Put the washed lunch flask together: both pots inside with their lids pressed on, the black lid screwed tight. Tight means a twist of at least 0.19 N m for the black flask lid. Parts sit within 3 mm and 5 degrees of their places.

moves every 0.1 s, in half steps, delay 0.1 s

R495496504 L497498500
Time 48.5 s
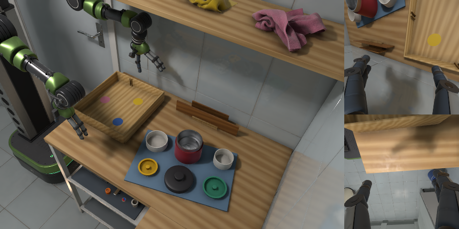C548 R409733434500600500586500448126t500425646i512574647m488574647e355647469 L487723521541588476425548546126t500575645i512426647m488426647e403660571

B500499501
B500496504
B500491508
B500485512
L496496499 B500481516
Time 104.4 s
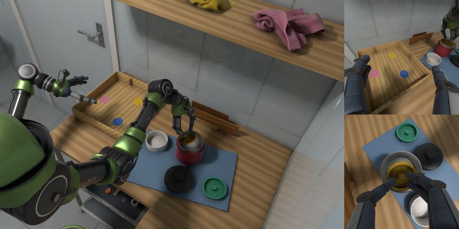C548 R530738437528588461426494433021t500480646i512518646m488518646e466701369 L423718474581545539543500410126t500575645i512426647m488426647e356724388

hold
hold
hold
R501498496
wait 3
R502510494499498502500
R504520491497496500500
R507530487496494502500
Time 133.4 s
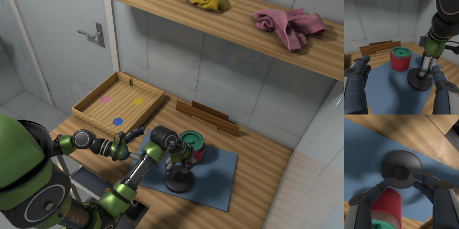C548 R523753398500600500402500481047t500468645i512531646m488531646e454721330 L490729411589525539541500409126t500575645i512426647m488426647e350724382

R498540499
R497536498
hold
R498514499
hold
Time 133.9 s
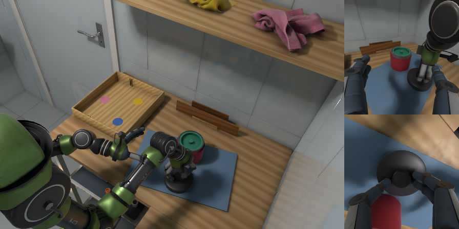C548 R523760398500600500402500481047t500468645i512531646m488531646e452722328 L490729411589525539541500409126t500575645i512426647m488426647e350724382

hold
R498498499
hold
Rt500504500i500496500m500496500
Rt500511500i500488500m500489500
R500498497t500511500m500489500
R500498497501502498500t500504500i500497500m500497500
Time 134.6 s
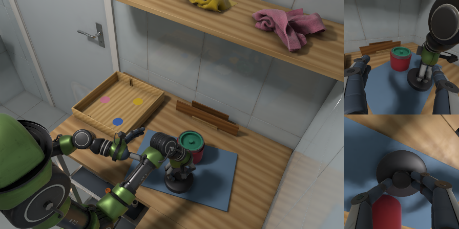C548 R523761398500600500402500481032t500475646i512524647m488524646e452722328 L490729411589525539541500409126t500575645i512426647m488426647e350724382

Rt500512495i500491497m500492497
Rt500525488i500481492m500483493
R498498499500502500500t500531484i500475490m500477491
Rt500524489i500479492m500482493
R498494499t500521492i500480493m500482494
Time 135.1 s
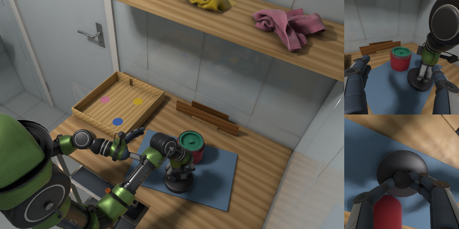C548 R523761398500600500402500482029t500478644i512524646m488523646e452722328 L490729411589525539541500409126t500575645i512426647m488426647e350724382

R498478499
R498456499
R500422500
R500394503
R501374508500498500500t500524490i500477492m500480493
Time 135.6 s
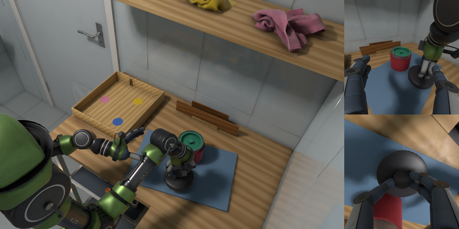C548 R523754398500600500402500483029t500478644i512524646m488523646e453722329 L490729411589525539541500409126t500575645i512426647m488426647e350724382

R503368517500496500500t500527488i500475491m500477492 L500502500
R512386535500484500500t500530486i500472489m500475491 L511514505
R519414553500472500500 L528530513
R526446573500462500500m500475490 L551554522501500498500
R533468588500456500500 L569574530
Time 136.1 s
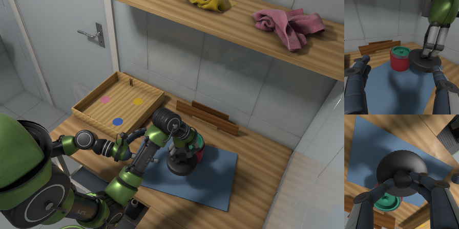C548 R525732404500600500403500474028t500478644i512524646m488522646e460718338 L492732412589525539541500409126t500575645i512426647m488426647e352724383

R536480597500452500500 L582588537
R538484598500452500500 L588592538
R536486594501454498500 L588592538
R532486587503456500500 L586586537
R525488572503464500500 L583570535
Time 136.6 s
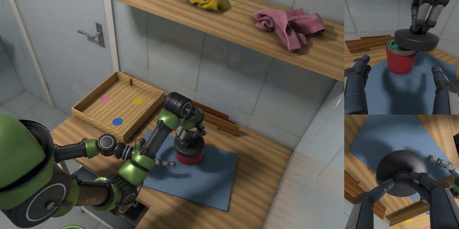C548 R532729422500600500416500445028t500478644i512524646m488522646e469711350 L509749419589524539540500409126t500575645i512426647m488426647e368723387

R518490554503474500500 L579552534
R511492533501484498500 L576536532
L571526531
R499496504 L568520529
L562516527
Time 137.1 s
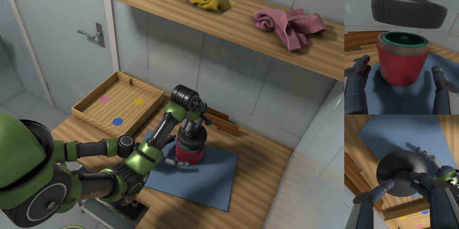C548 R535728431500600500425500433028t500478644i512524646m488522646e473707356 L525759426589524539540500409126t500575645i512426647m488426647e388717394

L557512524
L548510519
L532506513
hold
hold
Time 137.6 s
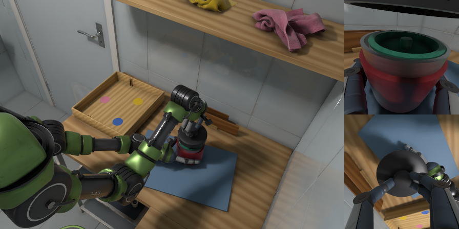C548 R535728431500600500425501433028t500478644i512524646m488522646e473707356 L535762431589524539540500408126t500576645i512426647m488426647e405707400

hold
hold
hold
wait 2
R497512500500498500500 Li500505500m500505500
R496528502
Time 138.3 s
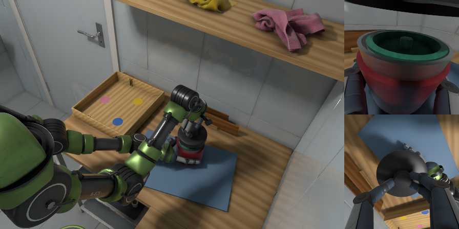C548 R535728431500600500425501433028t500478644i512524646m488522646e473707356 L535762431589524539540500408126t500576645i512426647m488426647e406707401

R494538501499496502500 Li500505500m500505500
R494538501 Li500504500m500504500
R496534499 Li500505500m500505500
R497528500 Lt500492503i500505501m500505501
R498524499 Lt500475507i500515504m500515504
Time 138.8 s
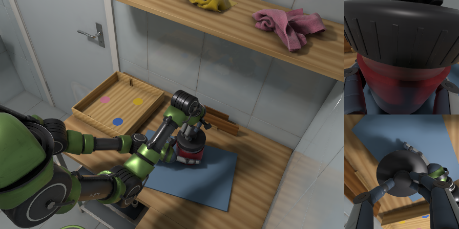C548 R535735431499600500427499432028t500478644i512524646m488522646e472708355 L535762431589524539540500408126t500576645i512434647m488433647e406707401

R498520499500502500500 Lt500460507i500526504m500527504
R498514499500512500500 Lt500458506i500531504m500532504
R498508499500528500500 Lt500461505i500532503m500533503
R498506499500566500500 Li500533504
R500506497500602500500 Lm500534503
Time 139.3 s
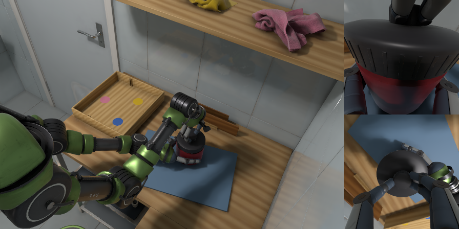C548 R535737432499600500419499442028t500478644i512524646m488522646e472708355 L535762431589524539540500408119t500569647i512433647m488433647e406707401

R500506497498632499500 Lt500463505
R500506497498646499500
R498506496500652497500
R498506496498652496500
R498506496497654498500
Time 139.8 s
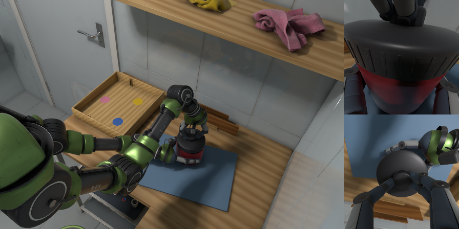C548 R535738431498600501402498520028t500478644i512524646m488522646e473703363 L535762431589524539540500408119t500569647i512433647m488433647e406707401

R498506496497646498500
R497504498497608498500
R497504498497564498500
hold
hold
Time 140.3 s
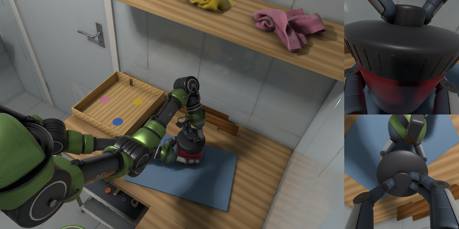C548 R535738431500600501442499582028t500478644i512524646m488522646e478692372 L535762431589524539540500408119t500569647i512433647m488433647e406707401

hold
R498504499t500529487i500472488 Lt500464505i500534503
Rt500522491i500478492m500481493
R498502499t500508498i500492498m500493498
R498498499t500499500i500501500m500501500
R497496498498496499500t500498500i500502500m500502500
R497496498498488499500
R497496498500456500500
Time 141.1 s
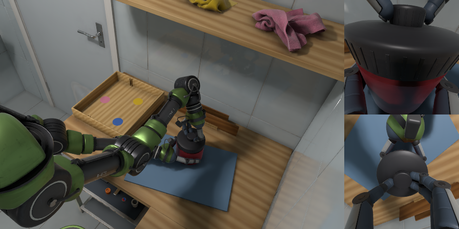C548 R535737431500600501444499583033t500475644i512526646m488524646e479692373 L535762431589524539540500408119t500569647i512434647m488433647e406707401

R497496498500422500500
R497496498500394500500
R497496498500382500500
R497498498501376498500
R498498499501374498500
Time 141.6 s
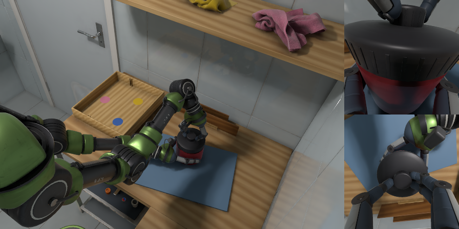C548 R535737431499600500412499547034t500475644i512526646m488525646e475699367 L535762431589524539540500408119t500569647i512434647m488433647e406707401

R498498499501374498500t500501500m500499500 Lt500465505i500535503m500535503
R497498500501374498500
R499498502501374498500
R499498502502380497500m500498500
R499496502502412497500t500502499m500499500
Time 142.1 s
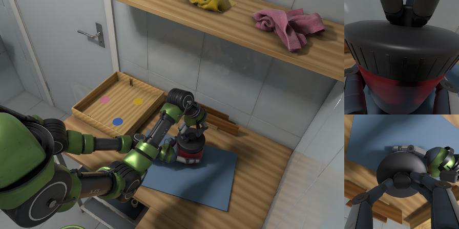C548 R535737431498600499410498457035t500474644i512526646m488525646e472707356 L535762431589524539540500409119t500569647i512434647m488433647e406707401

R498496499502448497500
R498496499t500502499
hold
hold
hold
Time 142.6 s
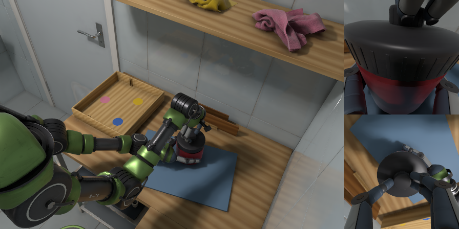C548 R535737431500600500427500432034t500475644i512526646m488525646e472708354 L535762431589524539540500409119t500569647i512434647m488433647e406707401

Rt500497502i500497501m500501501
R497498498500502500500i500496501
R496498499500504500500
R497500500500512500500t500506499i500496499m500494499 Lt500466505m500536503
R497500500500544500500t500521493i500486495m500483495
R498500499500578500500t500531486i500477491m500475491
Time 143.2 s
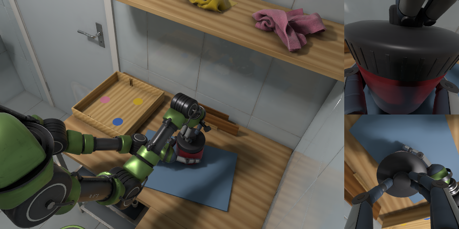C548 R535737431500600500425500434032t500474645i512522647m488524647e472709354 L535762431589524539540500409119t500569647i512434647m488433647e406707401

R497498498500606500500t500530485i500477490m500475490
R497498498500618500500t500528487i500478491
R497498498498624499500t500526489i500479492m500476491
R498498499498626499500
R498498499500626497500
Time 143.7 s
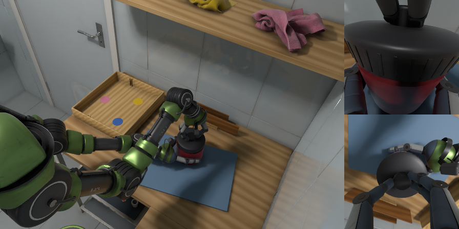C548 R535738431498600500400498507028t500477644i512521646m488523646e472704362 L535762431589524539540500408119t500569647i512434647m488433647e406707401

R498496499500626497500
R498496499500626497500t500525490i500480493m500477492
R500496497497620498500
R500496497497590498500
Rt500524490
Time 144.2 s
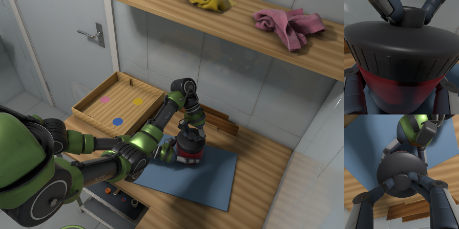C548 R535738431500600501432499573028t500477644i512521646m488523646e476696370 L535762431589524539540500409119t500569647i512434647m488434647e406707401

hold
R500496497500508500500i500480493m500478492 Lt500467505i500535503
hold
hold
R500496497500498500500t500518494i500485495m500483495
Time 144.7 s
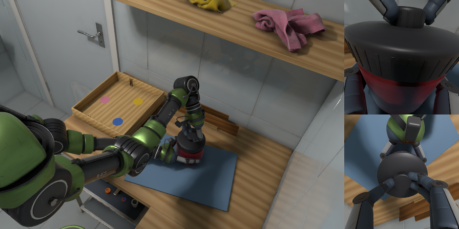C548 R535738431500600500444500583028t500477644i512521646m488523646e478692373 L535762431589524539540500409119t500570647i512434647m488434647e406707401

R500496497500490500500t500506499i500495499m500494499
R500496497500458500500t500499500i500501500m500501500
R500498500500422500500t500498500i500502500m500502500
R500498500500394500500
R497498500500380500500
R497498500501374498500
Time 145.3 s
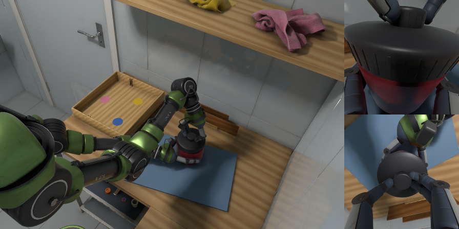C548 R535737431499600501422499562034t500474644i512525647m488526647e476697369 L535762431589524539541500409119t500570647i512434647m488434647e406707401

R498498499501372498500
R498498499501372498500
R498498499501372498500
R500498500502374497500t500501499
R499498502502380497500
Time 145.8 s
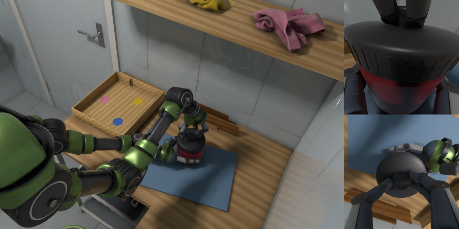C548 R535738431498600500402498482035t500473645i512524646m488526647e472706359 L535762431589524539540500409119t500570647i512434647m488434647e406707401

R499496502502412497500
R497496500501448498500
hold
R498498499
R498498499
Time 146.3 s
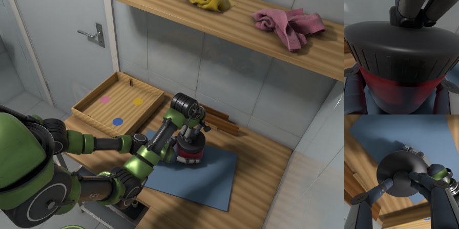C548 R535737431500600500426500433034t500474644i512524646m488526647e472708354 L535762431589524539540500409119t500570647i512434647m488434647e406707401

Rt500502500
Rt500497501i500497500m500496500
Rt500503500i500496499m500495499
Rt500512497i500490497m500489497
R497498500500504500500t500514496i500489496m500488496
R498498499500512500500t500516495i500487496m500486496
R497498498500544500500t500518493i500484495m500484494
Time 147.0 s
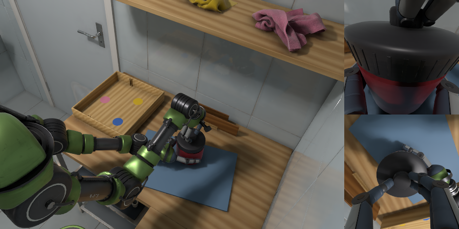C548 R535738431499600500426499432030t500476644i512522646m488523646e472708354 L535762431589524539540500409119t500570647i512434647m488434647e406707401

R497498498500578500500t500520493i500483495m500482494
R497498498500604500500t500521492i500482494m500481493
R496498499500618497500m500481494 Lt500468505i500536503m500536503
R496498499500622497500t500523491i500481493
R497498500500626497500t500525489i500479492m500478492
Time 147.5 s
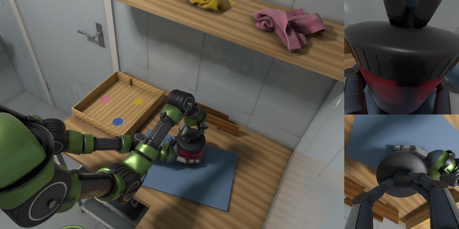C548 R535738431498600500403499474029t500476644i512521646m488522646e471706358 L535762431589524539540500408119t500570647i512434647m488434647e406707401

R498498499500626497500t500528488i500477491m500476491
R498498499498626499500t500529487
R497498498498626499500
R497498498498620499500t500528488
R497498498498588499500
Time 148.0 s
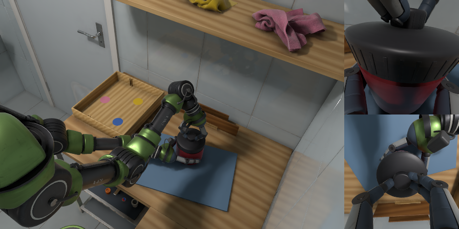C548 R535738431499600501421499562028t500476644i512521646m488522646e476696370 L535762431589524539540500409119t500571646i512435647m488435648e406707401

hold
hold
hold
Rt500527488m500477491
R498498499500502500500
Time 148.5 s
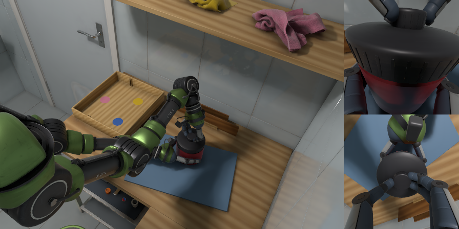C548 R535738431500600500443500582028t500476644i512521646m488522646e478693372 L535762431589524539540500409119t500571646i512435648m488435648e406707401

hold
hold
Rt500521492i500483494m500482494
R498498499498492499500t500507498i500494498m500494498
R498498499500460500500t500499500i500501500m500501500
R498498499500424500500t500498500i500502500m500502500
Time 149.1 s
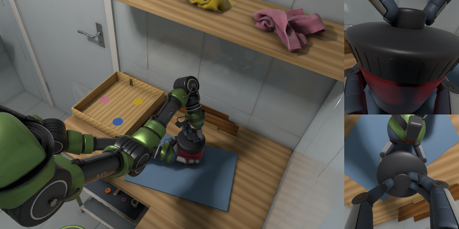C548 R535738431500600500439500580031t500475644i512522646m488524646e478693372 L535762431589524539540500409119t500571646i512435648m488435648e406707401

R498498499500394500500
R498498499501380498500
R498498499501376498500i500499500
R500498500501374498500
R500498500500374497500
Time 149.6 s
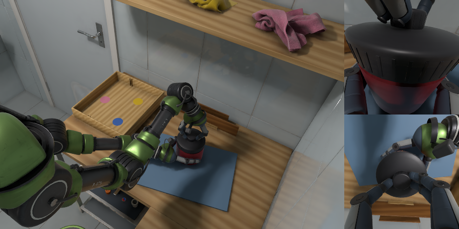C548 R535738431498600500401498516034t500473644i512524646m488525646e472703363 L535762431589524539540500409119t500571646i512435648m488435648e406707401

R500498500501374498500t500502500
R500498500502374497500
R500498500502380497500
R500496500502410497500t500502499
hold
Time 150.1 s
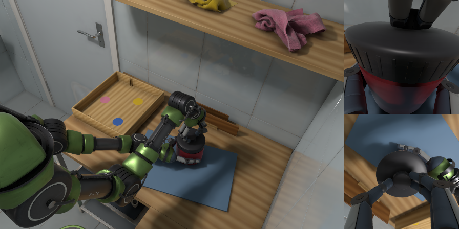C548 R535738431499600499421499439034t500474644i512524646m488525646e471708355 L535762431589524539540500409119t500571646i512435648m488435648e406707401

Ri500498499
hold
Rm500499500
Ri500497499
Rt500501501m500497500
Rt500510498i500490498m500490498
Rt500519494i500484495m500483495
R497498498500504500500t500521492i500482494m500482494
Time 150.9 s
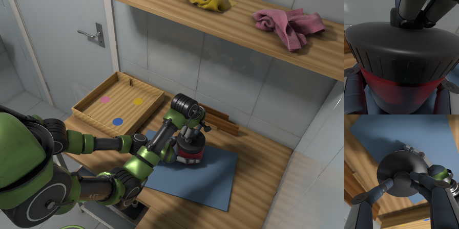C548 R535738431500600500427500432031t500476644i512523646m488524646e472709354 L535762431589524539540500409119t500571646i512435648m488435648e406707401

R498500499500512500500t500523491i500481494m500480493
R497500498500544500500i500481494
R496500499500578500500
R496500499500606500500
R496500499500618500500t500525489i500479493m500478492
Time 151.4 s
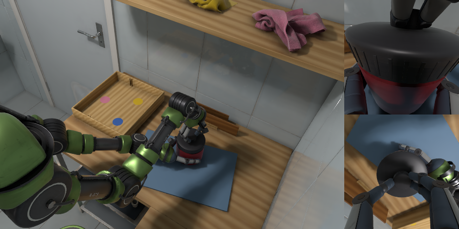C548 R535738431499600500412499452029t500477644i512522646m488523646e471708355 L535762431589524539540500409119t500571646i512435648m488435648e406707401

R496500499498624499500t500528488i500477492m500476491
R496500499498626499500t500529487i500476491
R496500499498628499500
R496500499500628497500t500528487i500477491
R496500499498626499500
